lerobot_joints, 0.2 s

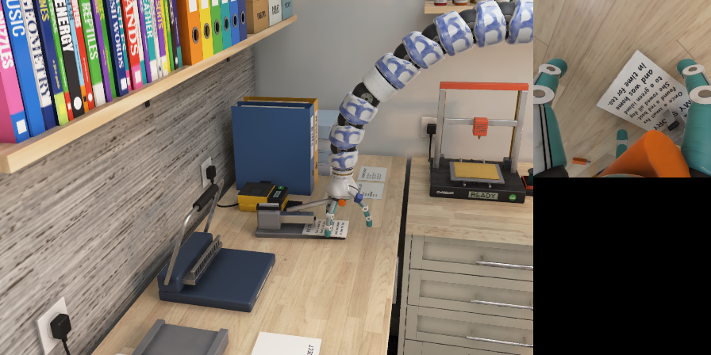R joints 48 31 -27 -11 2 -15 -3, 775 -320 40, 0 0 -100, 99 14 0, 142, tips 0 -80 147, 69 40 147, -69 40 147. Torso joints 835. Camera 579 1130 786, 26 -89 -38, -96 -27 -4
{"j1.pos": 47.9, "j2.pos": 30.6, "j3.pos": -27.0, "j4.pos": -11.4, "j5.pos": 1.8, "j6.pos": -15.2, "j7.pos": -3.1, "grip.pos": 100, "thumb_x.pos": 0.0, "thumb_y.pos": -80.1, "thumb_z.pos": 146.6, "index_x.pos": 69.0, "index_y.pos": 40.4, "index_z.pos": 146.8, "middle_x.pos": -69.0, "middle_y.pos": 39.8, "middle_z.pos": 147.0, "t1.pos": 834.8}

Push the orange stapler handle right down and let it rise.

{"j1.pos": 48.7, "j2.pos": 30.9, "j3.pos": -27.6, "j4.pos": -10.8, "j5.pos": 3.0, "j6.pos": -16.6, "j7.pos": -3.2, "grip.pos": 100, "thumb_x.pos": 0.0, "thumb_y.pos": -82.0, "thumb_z.pos": 146.6, "index_x.pos": 71.5, "index_y.pos": 41.2, "index_z.pos": 145.8, "middle_x.pos": -71.0, "middle_y.pos": 41.8, "middle_z.pos": 146.0, "t1.pos": 832.0}
